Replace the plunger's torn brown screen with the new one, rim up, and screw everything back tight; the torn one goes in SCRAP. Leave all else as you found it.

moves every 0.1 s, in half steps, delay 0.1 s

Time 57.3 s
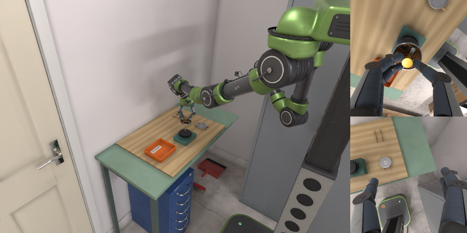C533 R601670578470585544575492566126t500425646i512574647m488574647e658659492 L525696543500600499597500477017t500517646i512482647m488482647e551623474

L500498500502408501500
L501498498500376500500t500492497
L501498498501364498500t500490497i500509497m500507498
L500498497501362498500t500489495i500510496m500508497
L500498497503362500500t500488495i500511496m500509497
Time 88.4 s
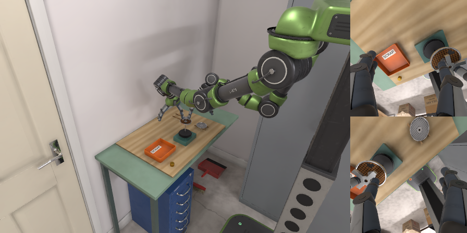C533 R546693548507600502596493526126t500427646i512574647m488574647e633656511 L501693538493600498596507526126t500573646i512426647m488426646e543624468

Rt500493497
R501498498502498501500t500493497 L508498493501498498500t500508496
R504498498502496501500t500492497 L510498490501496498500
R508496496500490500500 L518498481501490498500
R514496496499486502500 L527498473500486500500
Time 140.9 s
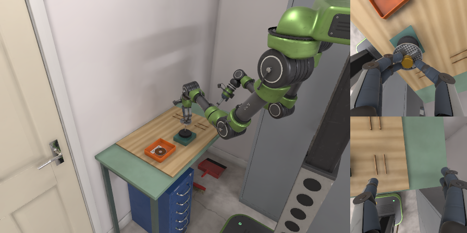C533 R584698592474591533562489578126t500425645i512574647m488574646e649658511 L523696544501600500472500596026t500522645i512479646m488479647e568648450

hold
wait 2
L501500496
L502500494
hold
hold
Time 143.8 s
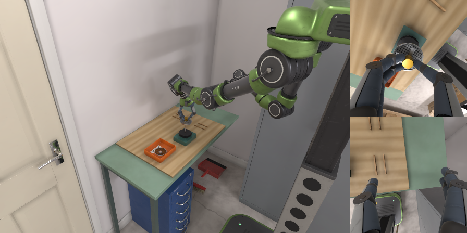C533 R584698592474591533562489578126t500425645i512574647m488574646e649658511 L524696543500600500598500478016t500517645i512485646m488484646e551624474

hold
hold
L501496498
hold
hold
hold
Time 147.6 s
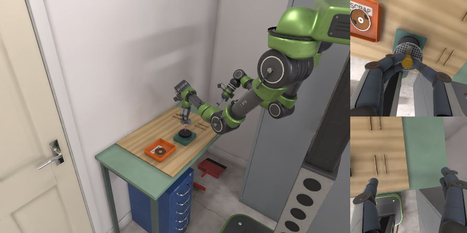C533 R584698592474591533562489578126t500425645i512574647m488574646e649658511 L524696544499600499553501585015t500516645i512483646m488483646e562644455

L502498497501638498500
L501496496501638498500
L501496496501638498500
L502496494500614497500
L504496495498570499500
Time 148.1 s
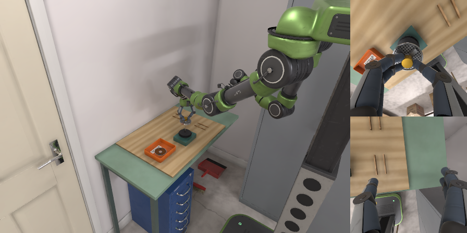C533 R584698592474591533562489578126t500425645i512574647m488574646e649658511 L524696544500600500600500498015t500516645i512483646m488483646e552630469

hold
hold
hold
hold
hold
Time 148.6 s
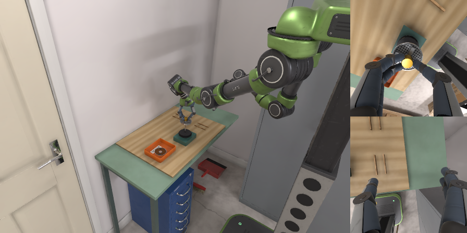C533 R584698592474591533562489578126t500425645i512574647m488574646e649658511 L525696543500600499598500478015t500516645i512483646m488483646e551623474

Lt500494498i500505498m500505498
L502498497500494500500t500499500i500501500m500501500
L501498498502456501500t500501500i500498500m500499500
L500498497502410501500t500503500i500497500m500497500
L500498497502376501500i500497500m500497500
L501498496501364498500
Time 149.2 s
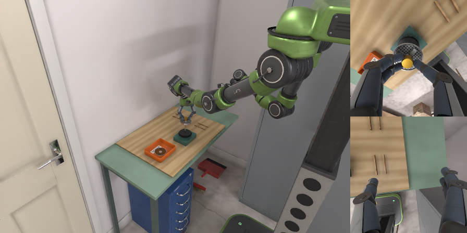C533 R584698592474591533562489578126t500425645i512574647m488574646e649658511 L524696544499600499600501509021t500519645i512481646m488481647e552628471

L501498498501362498500i500499500
L500500497501360498500
L501498498503360500500i500501500
L500498497502360501500
L501498498502362501500
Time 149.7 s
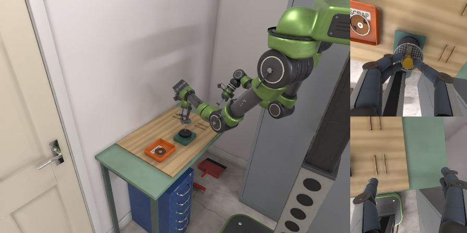C533 R584698592474591533562489578126t500425645i512574647m488574646e649658511 L524696544500600499542501591023t500520645i512480646m488479647e561643456

L498498499502368501500t500501500
L500498500503408500500
L500498500503452500500
Lt500501500i500499500
Lt500501500
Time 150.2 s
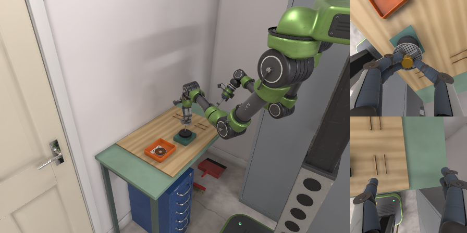C533 R584698592474591533562489578126t500425645i512574647m488574646e649658511 L524696544501600500472500596024t500521645i512480646m488479647e568648451

hold
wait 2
L501498496
L502500494
hold
Lt500501500
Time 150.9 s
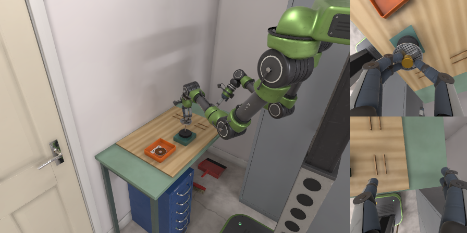C533 R584698592474591533562489578126t500425645i512574647m488574646e649658511 L524696544500600500472500596025t500521645i512479647m488479647e568648450

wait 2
Lt500495500i500505500m500505500
L500498497500498500500
Lt500495500i500505500m500505500
L500498497500500500500t500499500i500505500
L501498498500504500500t500495498i500503499m500504499
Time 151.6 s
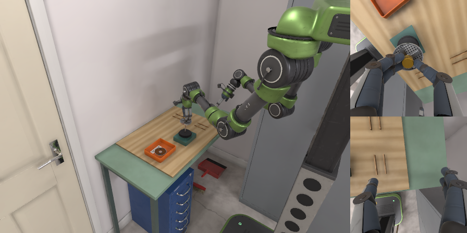C533 R584698592474591533562489578126t500425645i512574647m488574646e649658511 L524696544501600500471500596019t500519646i512483647m488483647e568648450

L501498498500512500500t500490496i500506497m500507497
L502500497500550500500t500486494i500509496m500510496
L502498497500592500500
L502498497502624501500i500509497
L502498497503634500500t500488496
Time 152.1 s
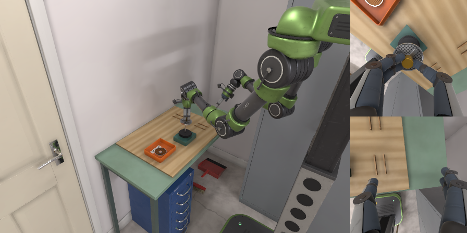C533 R584698592474591533562489578126t500425645i512574647m488574646e649658511 L524697544500600499505501600016t500517645i512484646m488484646e567647451

L502498497503638500500
L502498497501638498500
L502498497501638498500
L502498497501638498500
L501498496501638498500
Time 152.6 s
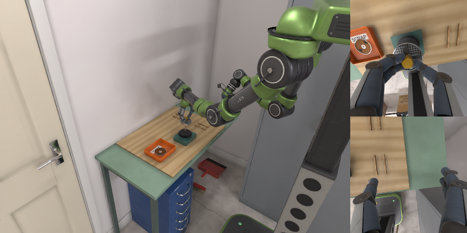C533 R584698592474591533562489578126t500425645i512574647m488574646e649658511 L524697543499600500588501547016t500517645i512484646m488484646e557638461

L504496495498630499500
L504496495498592499500
L504496495498548499500
hold
hold
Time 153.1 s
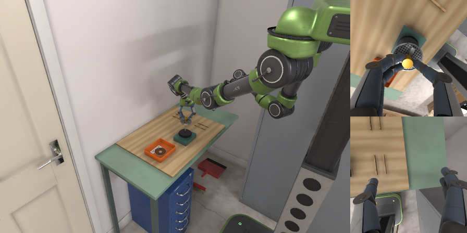C533 R584698592474591533562489578126t500425645i512574647m488574646e649658511 L525697543500600500598500478016t500517645i512484646m488484646e551624474

hold
hold
hold
L501496498
hold
L500496497
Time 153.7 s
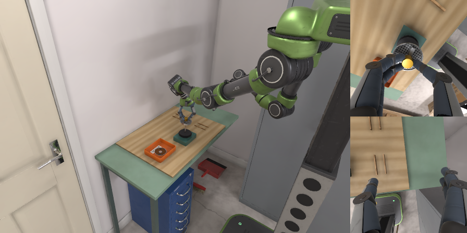C533 R584698592474591533562489578126t500425645i512574647m488574646e649658511 L525697543500600499598500478016t500517645i512484646m488484646e551624474

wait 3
Lt500491497i500507498m500508498
L502496497500494500500t500497499i500503499m500503499
L501496498500456500500t500501500i500499500m500499500
L501498498502410501500t500502500i500498500m500498500
L500498497502376501500t500503500i500497500m500497500
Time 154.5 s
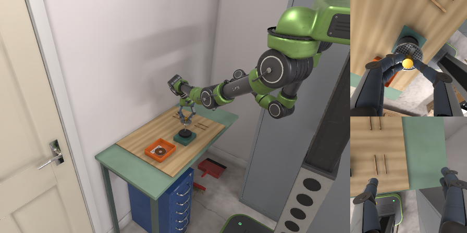C533 R584698592474591533562489578126t500425645i512574647m488574646e649658511 L524696544500600499599500484018t500518645i512483646m488483647e551624473

L501498496503364500500i500497500
L502498497501362498500
L501498498501360498500m500499500
L501498498501360498500t500501500i500499500m500499500
L500498497502360501500
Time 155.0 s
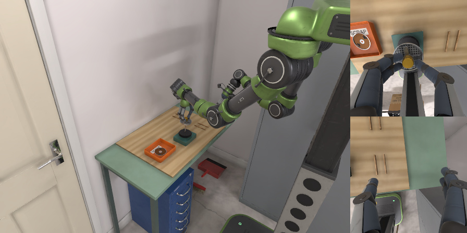C533 R584698592474591533562489578126t500425645i512574647m488574646e649658511 L524696544500600499568501573024t500521645i512480647m488480647e559641458

L500500497502362501500
L501498498502370501500
L500498500504408501500
hold
L501498498502484501500
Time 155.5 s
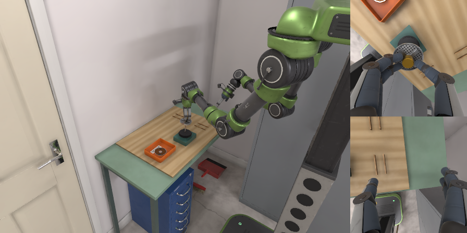C533 R584698592474591533562489578126t500425645i512574647m488574646e649658511 L524696544500600500479500598025t500522645i512479647m488479647e568648450

hold
hold
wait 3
L501500496
hold
hold
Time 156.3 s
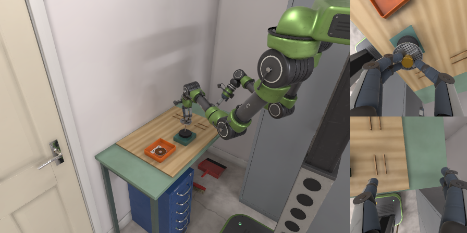C533 R584698592474591533562489578126t500425645i512574647m488574646e649658511 L524696544500600500472500596025t500522645i512479647m488479647e569648450

Lt500495500i500505500m500506500
hold
Lt500495500i500505500m500506500
Lt500501500i500502500m500501499
L500500497500502500500t500495498i500503499m500505498
L500500497500512500500t500490496i500507497m500508497
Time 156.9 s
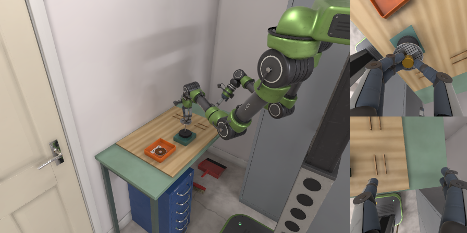C533 R584698592474591533562489578126t500425645i512574647m488574646e649658511 L524696544500600500472500596019t500519646i512483647m488483647e569648450

L502500497500550500500t500486494i500510496m500511496
L502498497498592499500t500488495
L504498498500624500500
L501498498501634498500
L501498498501638498500
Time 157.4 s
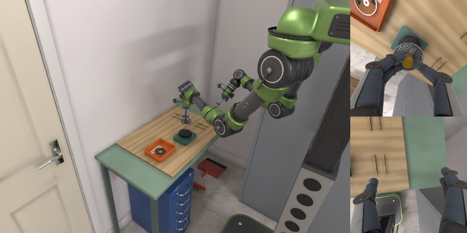C533 R584698592474591533562489578126t500425645i512574647m488574646e649658511 L524697544500600499525501597015t500517644i512484646m488484647e565646452

L502498497501638498500
L502498497501638498500
L502498497501638498500
L502496497501638498500
L504496495500630497500
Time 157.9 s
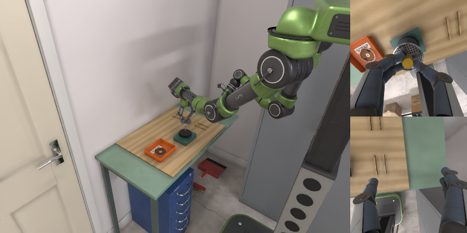C533 R584698592474591533562489578126t500425645i512574647m488574646e649658511 L524697544499600500596501528015t500517644i512484646m488484646e555635464

L504496495500592497500
L504496495498548499500
L502496494500516500500
hold
hold
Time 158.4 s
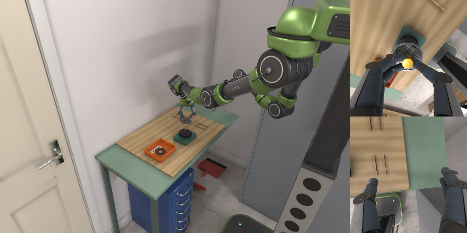C533 R584698592474591533562489578126t500425645i512574647m488574646e649658511 L525697543500600500597500477015t500517644i512484646m488484646e551624474

hold
hold
L501498498t500492497i500507497m500508497
L501498498500492500500t500497499i500502499m500503499
L501498498500454500500t500501500i500499500m500499500
L500498497500410500500t500502500i500498500m500498500
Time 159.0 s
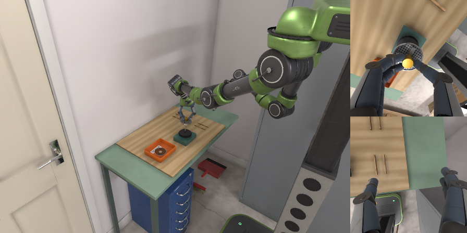C533 R584698592474591533562489578126t500425645i512574647m488574646e649658511 L525697543500600500598500478016t500517645i512484646m488484647e551624474

L500498497500376500500t500503500i500497500m500497500
L501498496503364500500
L501498498503362500500t500501500
L501498498503360500500t500499500
L501498498501360498500t500500501i500499500m500498500
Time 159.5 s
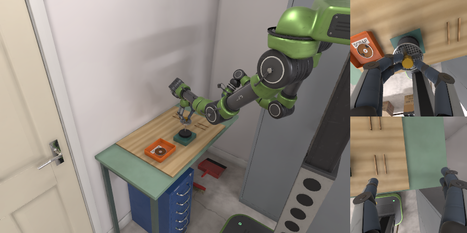C533 R584698592474591533562489578126t500425645i512574647m488574646e649658511 L524697544500600499582501557023t500521645i512481646m488481647e557638461

L500498497500360500500
L500498497502362501500t500501500
L498498499502370501500t500501500
L500498500504408501500
Lt500501500i500499500
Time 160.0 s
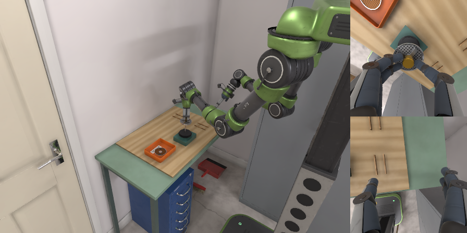C533 R584698592474591533562489578126t500425645i512574647m488574646e649658511 L524697544500600499493501600025t500521645i512480646m488479647e567647451

L501498498502484501500
hold
hold
hold
Lt500496500i500503500m500505500
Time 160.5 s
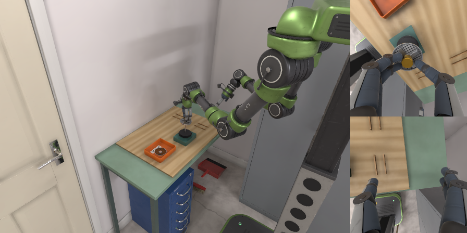C533 R584698592474591533562489578126t500425645i512574647m488574646e649658511 L524696544500600500472500596026t500522645i512479646m488479647e568648450

Lt500495500i500504500
Li500504500m500505500
Lt500495500i500504500m500506500
L501500496500502500500t500499500i500500501m500502499
L501500496500512500500t500495498i500503499m500505498
L502500497498550499500t500490495i500507497m500508496
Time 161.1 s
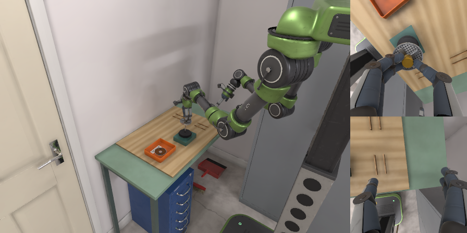C533 R584698592474591533562489578126t500425645i512574647m488574646e649658511 L524696544500600500472500596018t500518646i512482647m488483647e568648450

L502500497498592499500t500487494i500510496m500510496
L501498498500624500500
L501498498503634500500t500489496m500510497
L503498500503638500500
L502498497501638498500
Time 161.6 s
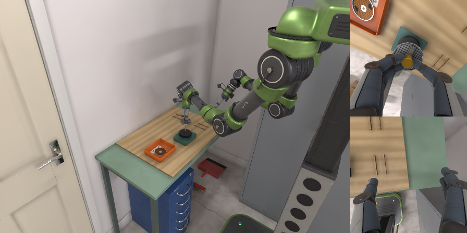C533 R584698592474591533562489578126t500425645i512574647m488574646e649658511 L524697544500600499535501594015t500516644i512483646m488484646e563645453

L504498498501638498500
L502496497501638498500
L504498495500638497500
L502496494500632497500
L504496495500592497500
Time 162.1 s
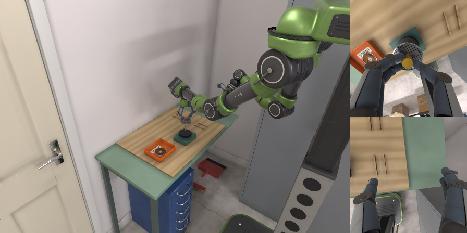C533 R584698592474591533562489578126t500425645i512574647m488574646e649658511 L524697543499600500598501518015t500516644i512483646m488484646e553632467

L504496495500548500500
hold
hold
L501496496500500500500
hold
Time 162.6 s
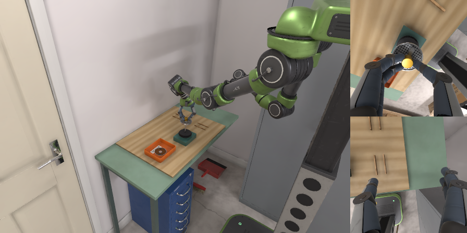C533 R584698592474591533562489578126t500425645i512574647m488574646e649658511 L525697543500600500597500478016t500516644i512483646m488484646e551624474

hold
L500498497t500492497i500507498m500508497
L500498497500494500500t500497499i500502499m500503499
L500498497500456500500t500501500i500499500m500499500
L500498497500410500500t500502500i500498500m500498500
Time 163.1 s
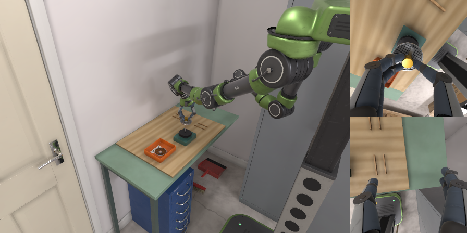C533 R584698592474591533562489578126t500425645i512574647m488574646e649658511 L525697543500600500598500478016t500517645i512483646m488484646e551624474

L500498497500376500500t500502500i500497500m500497500
L501498496501364498500
L501498498503360500500t500501500i500499500m500499500
L500498497503360500500
L501498498502360501500
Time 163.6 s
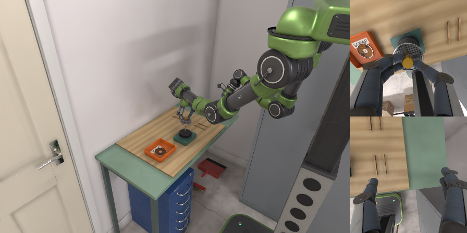C533 R584698592474591533562489578126t500425645i512574647m488574646e649658511 L524697544500600499582501557022t500520645i512480646m488481647e557638461

L500498497500362500500
L501500498502362501500
L498498499503368500500
L500498500504406501500
hold
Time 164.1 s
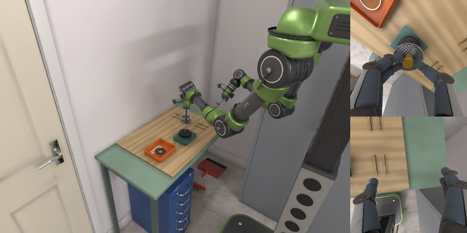C533 R584698592474591533562489578126t500425645i512574647m488574646e649658511 L524697544500600499493501600023t500520645i512480646m488481647e567647451

Lm500499500
Lt500501500
hold
Lt500497501i500503501m500505500
Li500504501
L501498496500498500500t500496500i500504500m500505500
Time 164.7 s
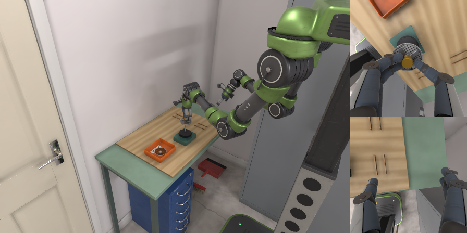C533 R584698592474591533562489578126t500425645i512574647m488574646e649658511 L524697544500600501472500596023t500520645i512480646m488480647e568648450

Lt500499500i500506500m500501500
L501500496500500500500t500496499i500503499m500503499
L500500497500504500500t500491497i500506498m500507498
L500500497500512500500t500489496i500507497m500508497
L502498497500550500500
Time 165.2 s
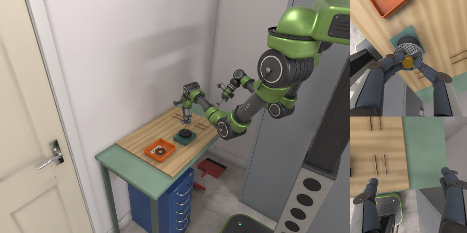C533 R584698592474591533562489578126t500425645i512574647m488574646e649658511 L524697544500600500472500596017t500518646i512483647m488483647e568648450

L502498497498592499500i500508497m500508497
L502498497500624500500
L501498498501634498500
L504498498503638500500t500490496m500509497
L502498497501638498500t500489496i500509497
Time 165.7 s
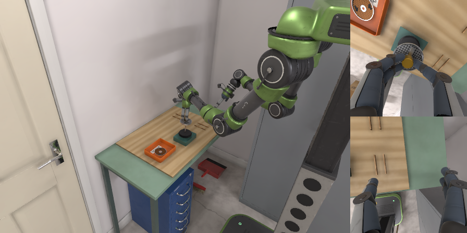C533 R584698592474591533562489578126t500425645i512574647m488574646e649658511 L524697544500600499535501594016t500517645i512484647m488484647e563645453

L502498497501638498500t500488495i500510496m500511496
L502498497501638498500
L504498495501638498500t500487495
L504496495500632500500t500489496i500509497m500510497
L504496495498592499500t500490496i500508497m500509497
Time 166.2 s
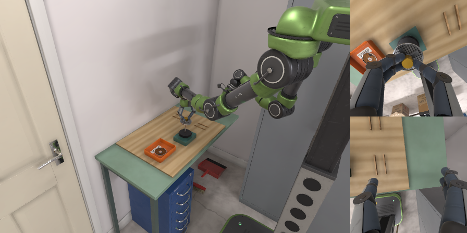C533 R584698592474591533562489578126t500425645i512574647m488574646e649658511 L524697543499600500598500518015t500517645i512484646m488484647e553632467

L504496495498548499500t500491497
Lm500508497
hold
Li500507498
Lt500493498i500506498m500506498
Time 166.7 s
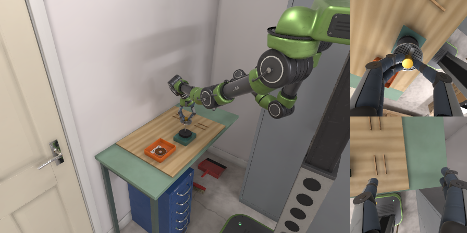C533 R584698592474591533562489578126t500425645i512574647m488574646e649658511 L525697543500600499597500478016t500517645i512484646m488484647e551624474

Lt500498499i500502499m500502499
L500498497500494500500t500501500i500499500m500499500
L498498499500456500500t500502500i500498500m500498500
L498498499502410501500t500503500i500497500m500497500
L500500497502376501500i500497500m500497500
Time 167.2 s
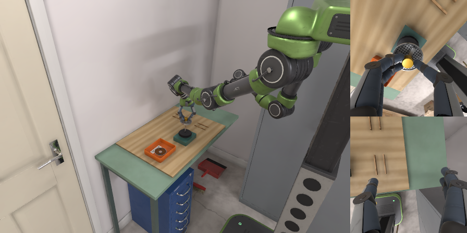C533 R584698592474591533562489578126t500425645i512574647m488574646e649658511 L524697544500600499600500491020t500519645i512482647m488482647e551624473

L502498497503364500500
L502498497501362498500t500501500
L500498497501360498500
L500498497501360498500t500501500
L498498499502360501500
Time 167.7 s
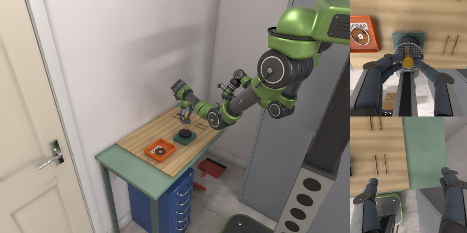C533 R584698592474591533562489578126t500425645i512574647m488574646e649658511 L524697544500600499561501579025t500521645i512479647m488479647e559641458

L501498498502360501500
L500498500502368501500
L500498500504408501500
L500498500503452502500
L501498498502486501500
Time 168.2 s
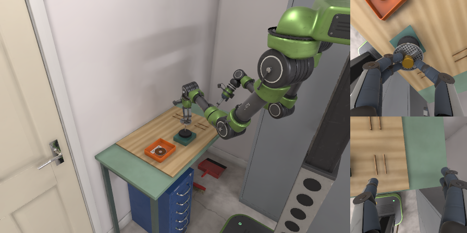C533 R584698592474591533562489578126t500425645i512574647m488574646e649658511 L524697544500600500475500597026t500522646i512479647m488479647e568648450

hold
hold
L501498496500500500500t500496500i500505500m500505500
Lt500495500m500506500
Lt500495500i500505500m500506500
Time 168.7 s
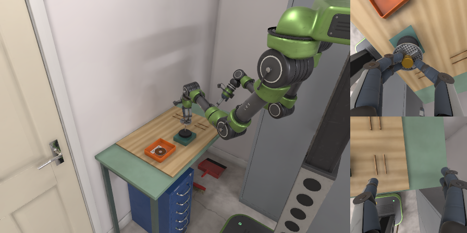C533 R584698592474591533562489578126t500425645i512574647m488574646e649658511 L524697544500600500472500596022t500520646i512481647m488481647e568648450

Li500506500m500506500
L500500497500502500500t500497499i500503499m500503499
L500500497500512500500t500492496i500506497m500506497
L501500496498550499500t500487494i500509496m500509496
L502500497498592499500t500487495m500510496
L502498497500624500500i500509497
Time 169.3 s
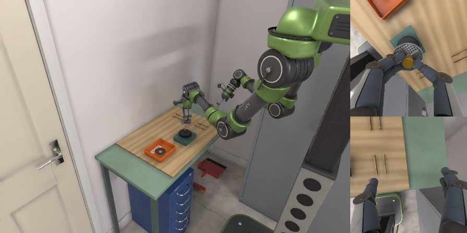C533 R584698592474591533562489578126t500425645i512574647m488574646e649658511 L524697544500600500481500598016t500517645i512484646m488484647e568648450

L503498500503634500500
L504498498503638500500
L502498497501638498500
L502498497501638498500
L502498497501638498500
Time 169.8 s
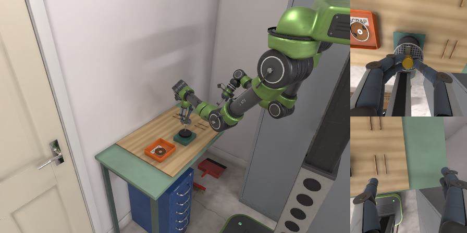C533 R584698592474591533562489578126t500425645i512574647m488574646e649658511 L524697544499600499570501572015t500517645i512484646m488485647e559641458

L501498496501638498500
L504496495498630499500
L504496495498592499500
L504496495498548499500
hold
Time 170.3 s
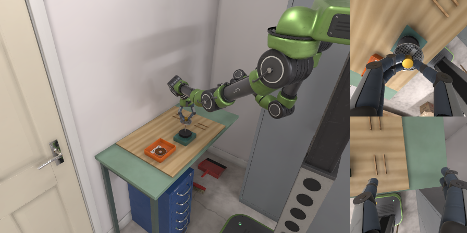C533 R584698592474591533562489578126t500425645i512574647m488574646e649658511 L524697543500600500599500484015t500517645i512484646m488485647e551625473

hold
hold
hold
hold
hold
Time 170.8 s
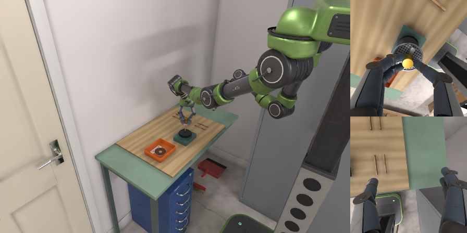C533 R584698592474591533562489578126t500425645i512574647m488574646e649658511 L525697543500600499598500478015t500517645i512484646m488485647e551623474

L501496498
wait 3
Lt500494498i500505498m500505498
L501496496500494500500t500499500i500501500m500501500
L500498497500456500500t500501500i500498500m500499500
L500498497502410501500t500503500i500497500m500497500
